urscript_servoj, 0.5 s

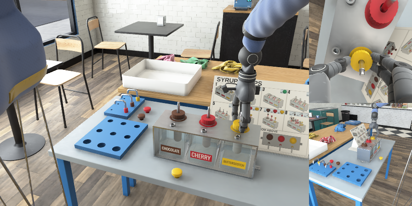R joints 60 86 -88 99 -62 -6 92, 506 -729 176, 0 1 -100, 99 15 0, 47, tips 0 -35 176, 15 34 178, -15 35 178. Torso joints 933. Base. Camera -485 -648 727, 87 23 -44, 24 -97 -2
servoj([1.0427, 1.5042, -1.5440, 1.7306, -1.0797, -0.1111, 1.6137])
rq_move(177)
set_thumb([0.000, -0.035, 0.176])
set_index([0.015, 0.034, 0.178])
set_middle([-0.015, 0.035, 0.178])
set_torso([0.933])
set_base([0.000, 0.000, 0.0000])

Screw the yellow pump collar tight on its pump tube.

servoj([1.0131, 1.5016, -1.5107, 1.7304, -1.0867, -0.1147, 2.1376])
rq_move(202)
set_thumb([0.000, -0.016, 0.170])
set_index([0.015, 0.020, 0.174])
set_middle([-0.015, 0.019, 0.174])
